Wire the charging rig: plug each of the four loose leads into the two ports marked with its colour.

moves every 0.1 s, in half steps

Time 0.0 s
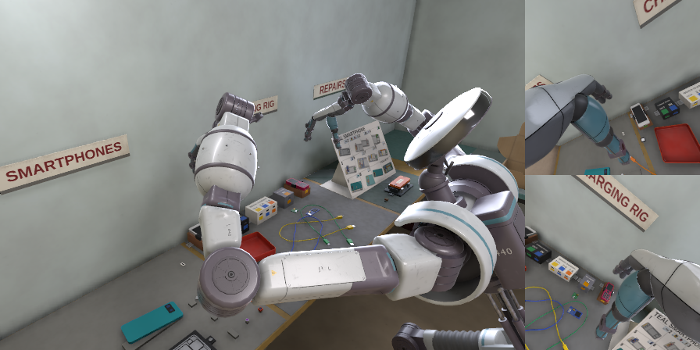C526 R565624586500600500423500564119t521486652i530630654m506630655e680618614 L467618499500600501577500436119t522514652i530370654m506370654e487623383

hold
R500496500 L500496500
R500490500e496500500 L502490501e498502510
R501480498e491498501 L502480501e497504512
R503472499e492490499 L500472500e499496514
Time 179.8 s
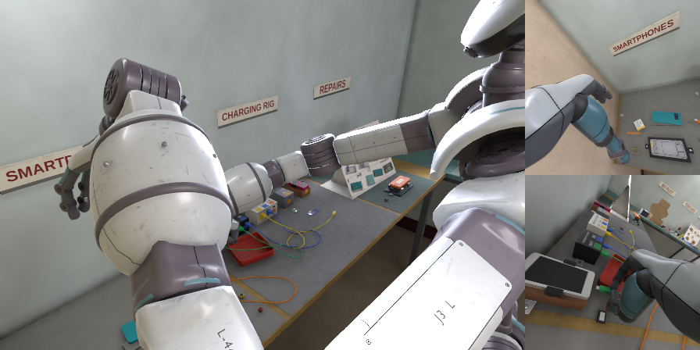C526 R471695506500600508583496556000t525548634i529565635m509555578e551609513 L436583385501600501595500469119t522514652i530370654m506370654e506577282

Rt500504498i500496498
Ri500496498
Rm500500501
hold
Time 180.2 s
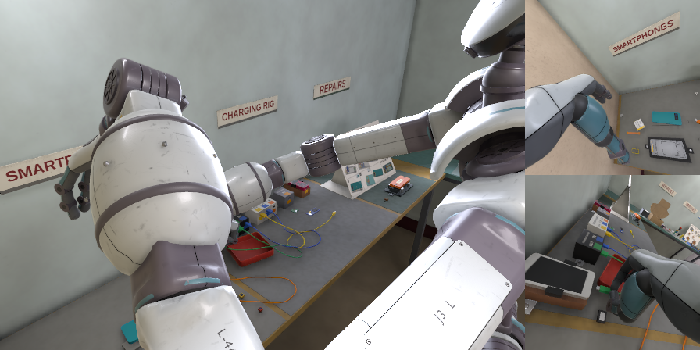C526 R471695506499600508583496556000t524548634i528565636m509555579e552609513 L436583385501600501595500469119t522514652i530370654m506370654e506577282

hold
R500500500
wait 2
R498502499503500499500
R498502499506500496500
R500500500512498492500
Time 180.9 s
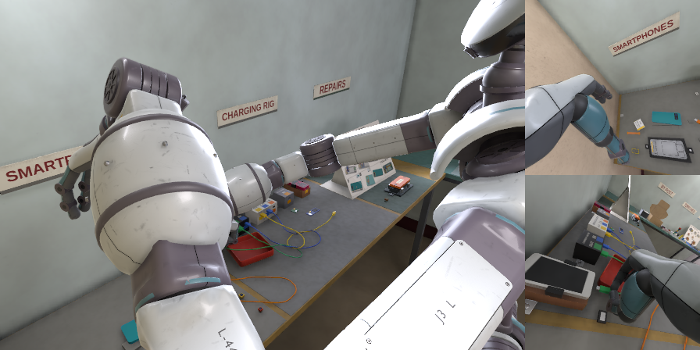C526 R471695506500600509583495556000t524548634i528565636m509555579e551609511 L437583386501600501595500469119t522514652i530370654m506370654e506577282

R499500502515498489500
R499500502515498489500
R500502500510498491500
hold
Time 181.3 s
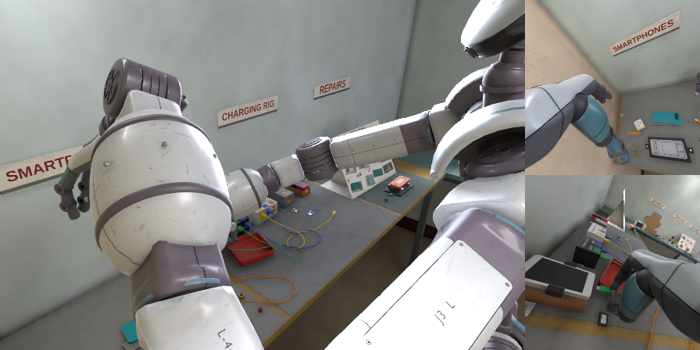C526 R471696507507598519581483556000t524548634i528565636m509555579e547609505 L436583385501600501595500469119t522514652i530370654m506370654e506577282

hold
hold
R499500502
hold
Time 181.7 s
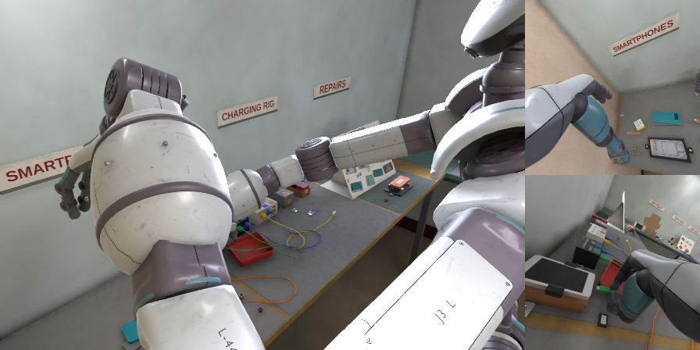C526 R471696507507598519581483556000t524548634i528565636m509555579e547609505 L437583386501600501595500469119t522514652i530370654m506370654e506577282

hold
R497500501502500501500
R495500507504502501500
R492500510
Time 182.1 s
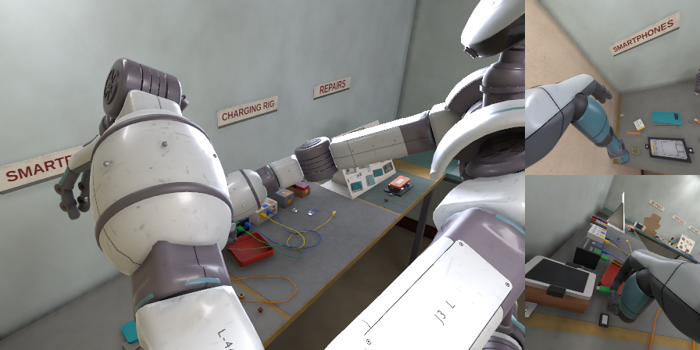C526 R471696508507598520581482556000t524548634i528565636m509555579e546609504 L436583385501600501595500469119t522514652i530370654m506370654e506577282

R489500511
R490500509
R491500507
Rt500505497i501495497
